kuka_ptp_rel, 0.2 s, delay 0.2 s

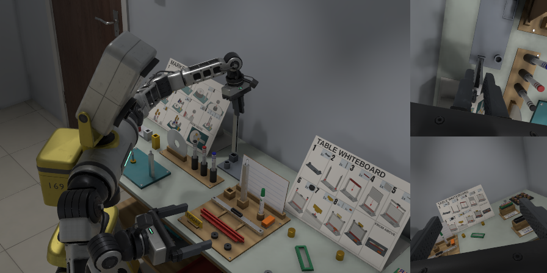R joints 12 39 52 139 -84 82 2, 345 -298 480, 81 58 -7, 57 -82 -10, 110. L joints 27 78 -7 70 -102 97 -60, 389 616 248, 17 -4 -98, -65 -75 -9, 15. Torso joints 443. Base. Camera 468 -1180 1310, -10 83 -55, 99 13 2

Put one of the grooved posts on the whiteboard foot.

R: PTP_REL {A1 -0.03, A2 -0.04, A3 0.13, A4 -0.01, A5 0.09, A6 0.06, A7 -0.04}
L: PTP_REL {A1 -2.27, A2 0.45, A3 0.74, A4 0.61, A5 0.92, A6 -1.23, A7 0.34}
L: GRIP(0.0)
